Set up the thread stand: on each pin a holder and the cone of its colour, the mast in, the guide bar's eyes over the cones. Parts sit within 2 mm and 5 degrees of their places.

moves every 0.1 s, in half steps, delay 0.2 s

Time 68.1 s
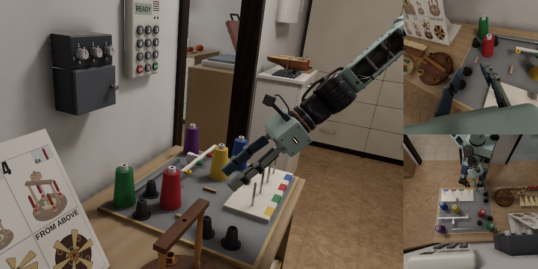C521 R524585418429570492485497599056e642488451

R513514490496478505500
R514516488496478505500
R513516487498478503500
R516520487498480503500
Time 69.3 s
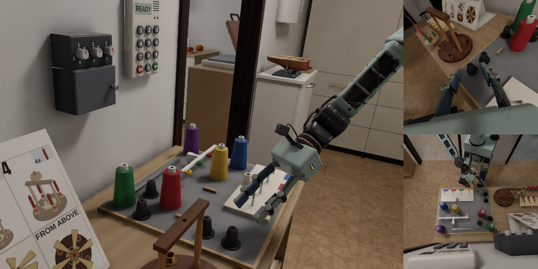C521 R535600409434563459447500585056e640493454

R500504500
hold
hold
hold
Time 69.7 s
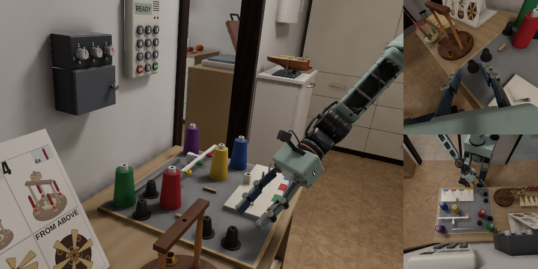C521 R536603408434563459447499585056e641496455

hold
R489512494
R474526487
R462538480
R458542476502500501500
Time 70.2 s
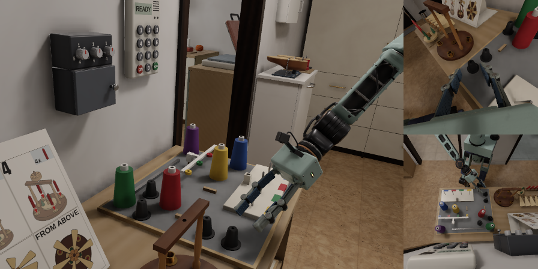C521 R534605407434563459447499585056e640497456

R465534480
R476522486
R488510493
R495504496
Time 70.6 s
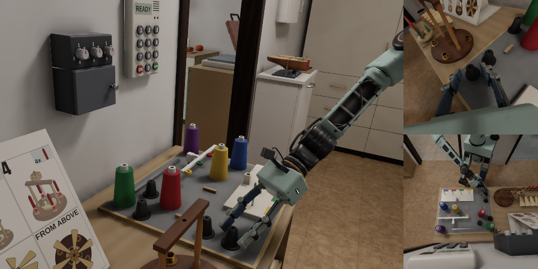C521 R526612403434563459446499584056e634510460

hold
hold
R500500500500500500462
hold
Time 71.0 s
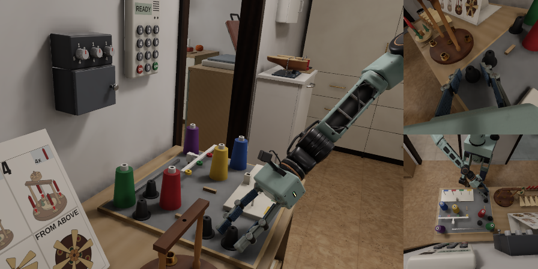C521 R525613402434563459447499585056e633513460

hold
hold
hold
hold
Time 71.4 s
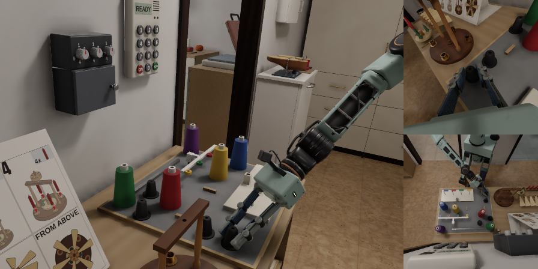C521 R525613402434563459447499584030e633513460

hold
hold
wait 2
R501482506
R504462514
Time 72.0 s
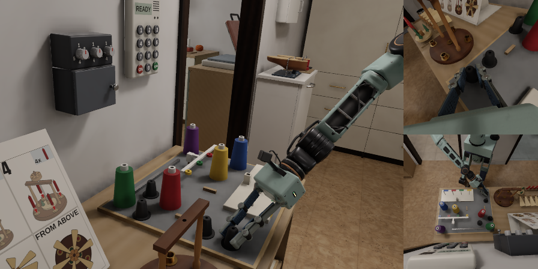C521 R525613402434563459447499585029e633513460

R513444531501498498500
R521436550501496498500
R526430567500496497500
R527430575
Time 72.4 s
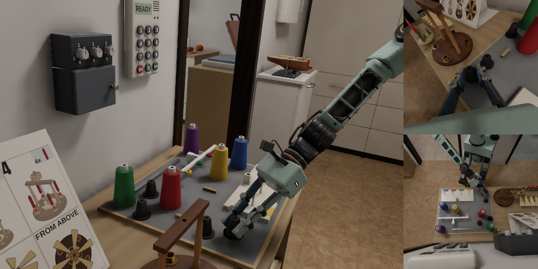C521 R526606405434564459446498584029e633502458

R527430578501506498500
R530434581501514498500
R535440584500522500500
R537450588499528502500
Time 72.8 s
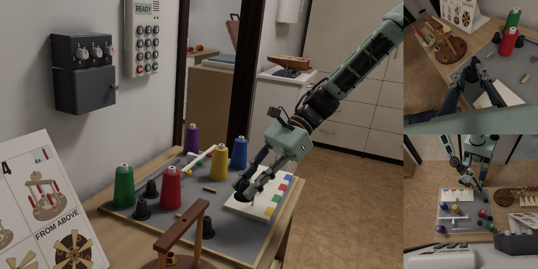C521 R533589423435565461448499585029e636474444

R540462591499534502500
R542472588500538503500
R543486583500538503500
R546500583500538503500
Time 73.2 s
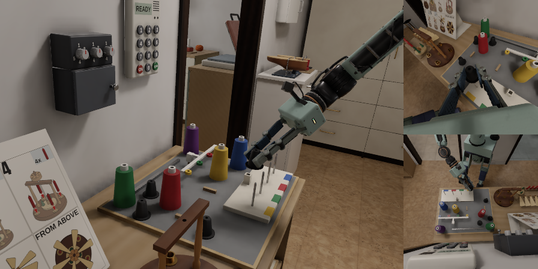C521 R540580440429565473464499593029e644468438

R547514582500536503500
R552526580499536502500
R545534569500526500500
R538542558500516500500
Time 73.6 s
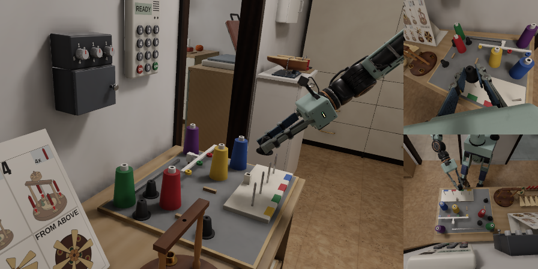C521 R551580460423563497495499600029e662473436

R522542536
R508534512
R500518500501502498500
R500506500
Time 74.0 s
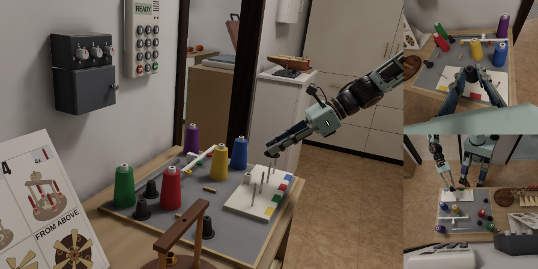C521 R558588471422563504505500600029e667481440

hold
R500500500
hold
hold
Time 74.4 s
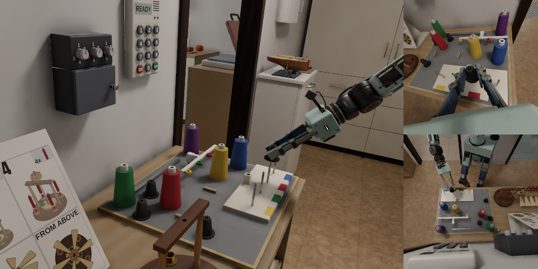C521 R558590471423563505506499600029e667482440

R498506499
R497516500
R499524502
R499530502
R500540500
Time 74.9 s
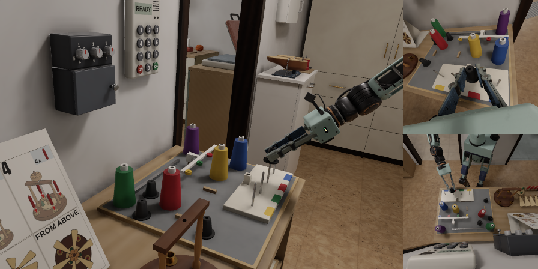C521 R558593471423563505505499600029e668485442

R500548500
R500550500
R500546500
R501540498
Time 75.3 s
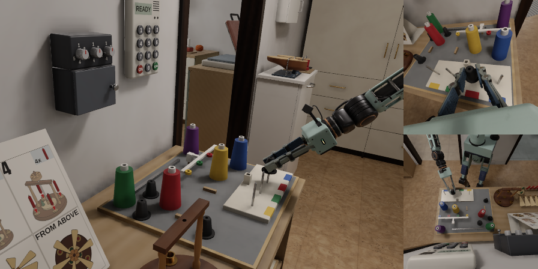C521 R558601471423563505505499600029e670493445

R501532498
R500520500
R500510500
R500504500
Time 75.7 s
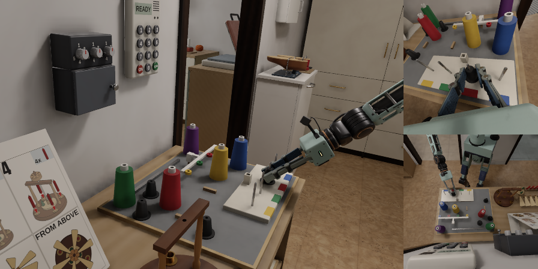C521 R558609471423563505506499600029e672503448

hold
hold
R500500500500500500516
hold
hold
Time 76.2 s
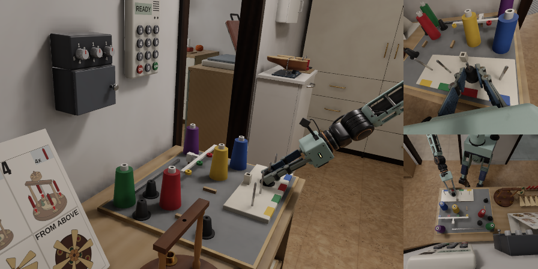C521 R558610471423563505506499600029e672504448

hold
hold
hold
R500482500
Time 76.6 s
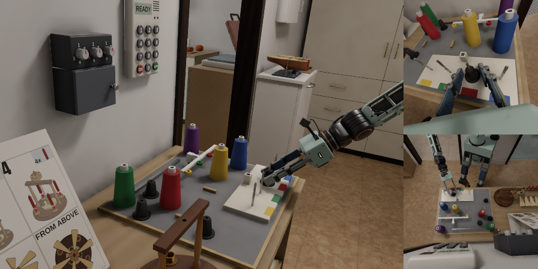C521 R558610471423563505506499600045e672504448

R500462500
R498436496
R498416493500500497500
R497406488499502492500e452374454
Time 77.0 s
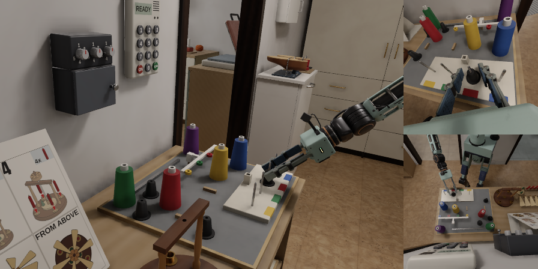C521 R558604471423564505506499600045e672500447

R494400482500504487500e430358437
R492406475500504487500e420364423
R491420473499502489500e423388420
R493444479499502492500e446426436
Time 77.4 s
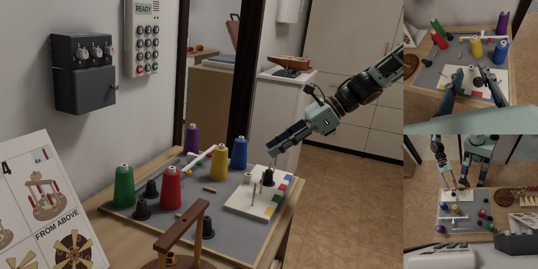C521 R557583467428569507508498600045e662474437

R494464485
R496484492
hold
hold
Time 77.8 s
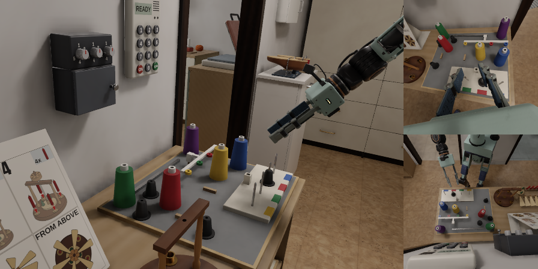C521 R556572463431572508509498600045e650456422

hold
R499496502
R496484502
R490468500502502504500
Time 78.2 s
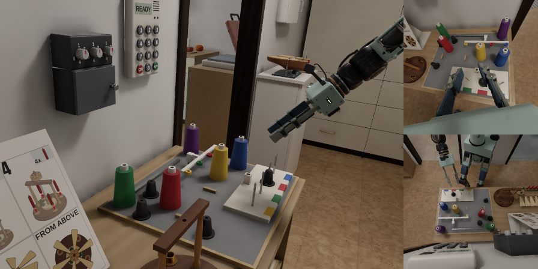C521 R555572463431572507509498600045e650456422

R486450499505504507500
R483436496505504509500e496472453
R476426491507502511500e487466443
R470422486507502511500
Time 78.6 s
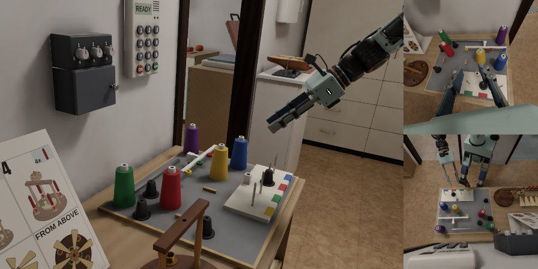C521 R553564463429570510511496599045e650453418

R468420479507502511500
R464424471507502511500e468466421
R459434465507502508500e454468417
R454446458505502507500
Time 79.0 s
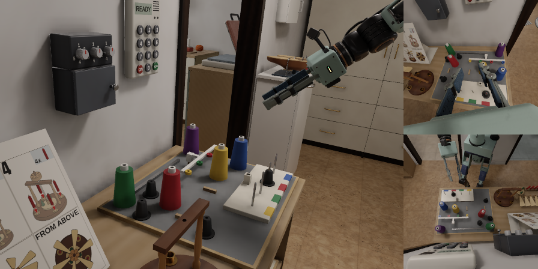C521 R546545458424563516513492599045e644443399

R455464454505500504500
R455486454503500502500e425488427
R457508455502502501500e422496440
R463528457498502499500e414502447
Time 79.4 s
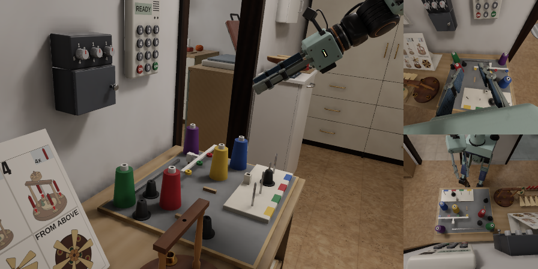C521 R538537450423561518514489598045e633438384

R468546459495504496500
R473560466494506495500
R483568473493506492500e405524475
R492576478493506492500e413528487
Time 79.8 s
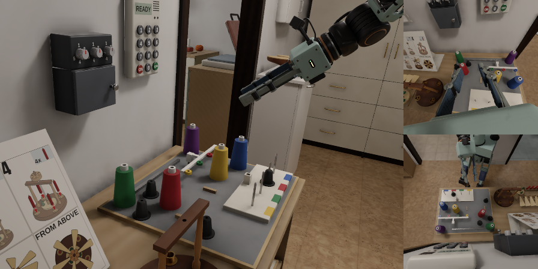C521 R529546440425563519517491598045e609440370

R498574483492508494500e421530496
R501570486492508494500e433530500
R506562489492506494500e443528503
R509552492494506495500e454526507
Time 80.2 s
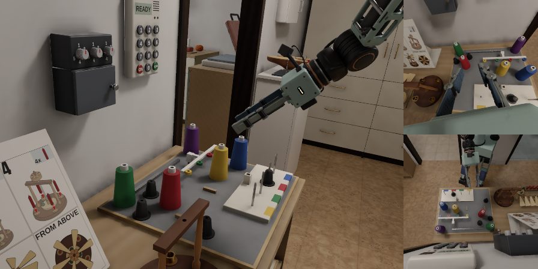C521 R528560436429568520522495597045e595445368

R508538493495506496500e468518505
R507526495e479512504
R504514498
R500504500498500499500
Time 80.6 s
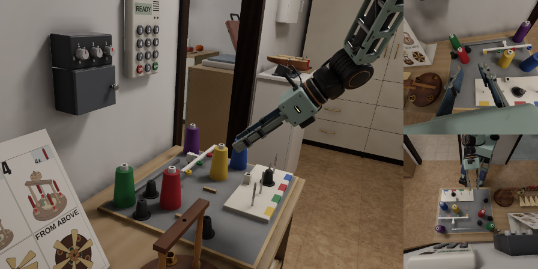C521 R530571434432571520526498597045e583451369

hold
hold
hold
R491508493502500501511
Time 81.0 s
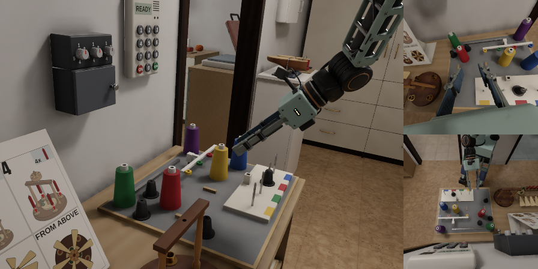C521 R530572434433571519526498597045e583451369

R478520483500500503500
R460532473500502503500
R445540469501502506500
R441548458502502510500
